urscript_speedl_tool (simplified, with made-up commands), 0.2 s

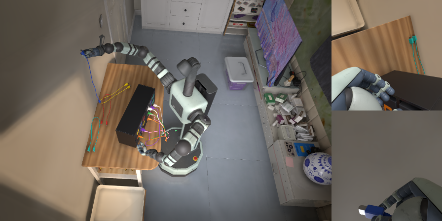R -448 964 1031, -13 -55 -83, -96 29 -4, 3, tips 12 27 105, 13 49 106, 6 37 55, -8 36 48. L -105 1471 671, -54 -8 84, 45 -87 21, 24, tips 12 -21 104, 18 -58 106, 3 -57 105, -10 -58 102. Base. Camera 1658, 5 83 55, 100 -5 0

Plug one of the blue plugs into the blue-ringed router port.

right: speedl(in_tool([-0.146, -0.046, 0.181, -0.12, 0.06, 0.29]), a=5)
right: rq_move(255)
right: set_thumb([0.000, 0.000, 0.000])
right: set_index([0.000, 0.000, 0.000])
right: set_middle([0.000, 0.000, 0.000])
right: set_ring([0.000, 0.000, 0.000])
left: speedl(in_tool([0.000, 0.000, 0.000, 0.00, 0.00, 0.00]), a=5)
left: rq_move(181)
left: set_thumb([0.000, 0.000, 0.000])
left: set_index([0.000, 0.000, 0.000])
left: set_middle([0.000, 0.000, 0.000])
left: set_ring([0.000, 0.000, 0.000])
set_base([0.000, 0.000, 0.00])
